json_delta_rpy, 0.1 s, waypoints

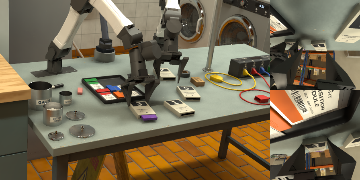R 508 -186 18, 51 -15 -85, 27 96 -1, 70. L 493 -28 81, 53 -35 -77, 57 82 1, 75. Camera 1700 -1182 714, -71 59 -38, 60 79 10

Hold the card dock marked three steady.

{"right": {"position": {"x": -1.4, "y": 0.1, "z": 3.0}, "rotation": {"roll": 0.1, "pitch": 0.0, "yaw": 0.0}, "grip": 0.80}, "left": {"position": {"x": -15.7, "y": -5.2, "z": 5.0}, "rotation": {"roll": 1.0, "pitch": 0.4, "yaw": -7.2}}}
